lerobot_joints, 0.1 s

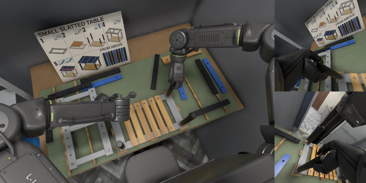R joints 103 35 -128 87 138 -81 -127, 442 -183 201, -1 0 -100, -94 34 1, 26, tips 13 20 104, 20 59 105, 5 58 105, -8 33 56, -18 33 50. L joints 109 30 -130 128 55 -81 137, 445 141 201, 0 0 -100, -85 -53 0, 27, tips 13 -19 104, 20 -59 105, 6 -59 105, -9 -34 55, -18 -33 49. Torso joints 851. Base. Camera 211 103 847, 35 -15 -92, -35 -94 2
{"right_j1.pos": 103.2, "right_j2.pos": 34.7, "right_j3.pos": -127.9, "right_j4.pos": 87.1, "right_j5.pos": 137.7, "right_j6.pos": -80.8, "right_j7.pos": -126.7, "right_grip.pos": 33, "right_thumb_x.pos": 12.8, "right_thumb_y.pos": 19.7, "right_thumb_z.pos": 104.1, "right_index_x.pos": 20.0, "right_index_y.pos": 59.0, "right_index_z.pos": 105.4, "right_middle_x.pos": 5.0, "right_middle_y.pos": 58.5, "right_middle_z.pos": 105.3, "right_ring_x.pos": -8.2, "right_ring_y.pos": 33.4, "right_ring_z.pos": 55.5, "right_little_x.pos": -18.3, "right_little_y.pos": 32.8, "right_little_z.pos": 49.7, "left_j1.pos": 108.6, "left_j2.pos": 29.6, "left_j3.pos": -129.8, "left_j4.pos": 127.5, "left_j5.pos": 55.0, "left_j6.pos": -81.4, "left_j7.pos": 137.2, "left_grip.pos": 33, "left_thumb_x.pos": 13.0, "left_thumb_y.pos": -19.4, "left_thumb_z.pos": 104.0, "left_index_x.pos": 19.6, "left_index_y.pos": -58.6, "left_index_z.pos": 105.4, "left_middle_x.pos": 5.6, "left_middle_y.pos": -59.1, "left_middle_z.pos": 105.1, "left_ring_x.pos": -8.6, "left_ring_y.pos": -33.9, "left_ring_z.pos": 55.2, "left_little_x.pos": -18.3, "left_little_y.pos": -33.4, "left_little_z.pos": 49.5, "t1.pos": 850.9, "forward.pos": 0.0, "left.pos": 0.0, "turn_left.pos": 0.0}

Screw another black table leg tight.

{"right_j1.pos": 103.1, "right_j2.pos": 34.8, "right_j3.pos": -127.9, "right_j4.pos": 87.7, "right_j5.pos": 137.5, "right_j6.pos": -79.6, "right_j7.pos": -125.9, "right_grip.pos": 24, "right_thumb_x.pos": 12.8, "right_thumb_y.pos": 23.2, "right_thumb_z.pos": 104.1, "right_index_x.pos": 20.0, "right_index_y.pos": 54.5, "right_index_z.pos": 105.4, "right_middle_x.pos": 4.9, "right_middle_y.pos": 54.0, "right_middle_z.pos": 105.3, "right_ring_x.pos": -8.3, "right_ring_y.pos": 33.3, "right_ring_z.pos": 55.4, "right_little_x.pos": -18.1, "right_little_y.pos": 32.8, "right_little_z.pos": 49.8, "left_j1.pos": 109.1, "left_j2.pos": 29.1, "left_j3.pos": -131.0, "left_j4.pos": 127.5, "left_j5.pos": 54.5, "left_j6.pos": -80.2, "left_j7.pos": 137.2, "left_grip.pos": 25, "left_thumb_x.pos": 13.0, "left_thumb_y.pos": -22.9, "left_thumb_z.pos": 104.0, "left_index_x.pos": 19.6, "left_index_y.pos": -54.1, "left_index_z.pos": 105.4, "left_middle_x.pos": 5.6, "left_middle_y.pos": -54.6, "left_middle_z.pos": 105.1, "left_ring_x.pos": -8.6, "left_ring_y.pos": -33.9, "left_ring_z.pos": 55.3, "left_little_x.pos": -17.3, "left_little_y.pos": -32.4, "left_little_z.pos": 50.5, "t1.pos": 852.4, "forward.pos": -0.1, "left.pos": -0.2, "turn_left.pos": 0.0}
